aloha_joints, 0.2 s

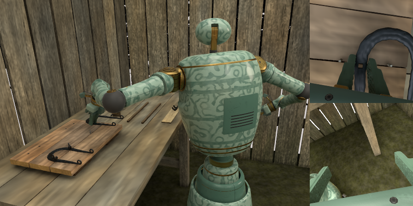R joints -32 55 20 85 -65 66 -114, 338 -475 727, 57 62 -54, 68 -73 -13, 110. L joints 108 118 -102 122 -138 86 26, 314 590 898, 27 26 -93, 69 -72 0, 21. Torso joints 254. Base. Camera -999 704 1448, 89 -31 -34, -35 -94 -5
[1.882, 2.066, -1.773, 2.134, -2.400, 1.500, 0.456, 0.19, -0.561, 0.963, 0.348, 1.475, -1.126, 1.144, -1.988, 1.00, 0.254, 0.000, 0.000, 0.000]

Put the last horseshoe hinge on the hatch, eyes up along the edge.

[1.878, 2.127, -1.773, 2.102, -2.351, 1.447, 0.377, 0.00, -0.559, 0.963, 0.347, 1.473, -1.126, 1.145, -1.989, 1.00, 0.254, 0.000, 0.000, 0.000]
